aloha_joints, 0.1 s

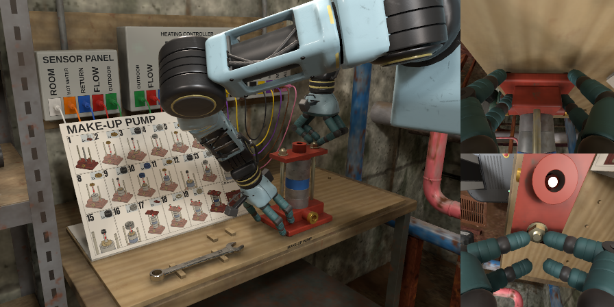R joints 86 46 -98 125 -99 83 -102, 364 -125 197, 0 0 -100, 100 2 0, 12, tips 19 -15 109, 19 14 108, -19 14 109, -19 -13 108. L joints 75 31 -118 92 -73 32 31, 394 15 43, -12 -53 -84, 97 -23 0, 73, tips 19 45 131, 19 -45 131, -19 -38 132, -19 37 133. Torso joints 793. Base. Camera -110 757 464, 63 -73 -28, -76 -65 0
[1.310, 0.538, -2.053, 1.604, -1.268, 0.564, 0.536, 0.65, 0.019, 0.045, 0.131, 0.019, -0.045, 0.131, -0.019, -0.038, 0.132, -0.019, 0.037, 0.133, 1.492, 0.811, -1.707, 2.181, -1.726, 1.447, -1.782, 0.11, 0.019, -0.015, 0.109, 0.019, 0.014, 0.108, -0.019, 0.014, 0.109, -0.019, -0.013, 0.108, 0.793, 0.000, 0.000, 0.000]

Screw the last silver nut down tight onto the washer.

[1.310, 0.535, -2.054, 1.602, -1.269, 0.564, 0.537, 0.66, 0.019, 0.045, 0.131, 0.019, -0.045, 0.131, -0.019, -0.019, 0.130, -0.019, 0.018, 0.130, 1.509, 0.780, -1.720, 2.132, -1.712, 1.436, -2.481, 0.11, 0.019, -0.014, 0.109, 0.019, 0.014, 0.109, -0.019, 0.014, 0.108, -0.019, -0.014, 0.108, 0.793, 0.000, 0.000, 0.000]
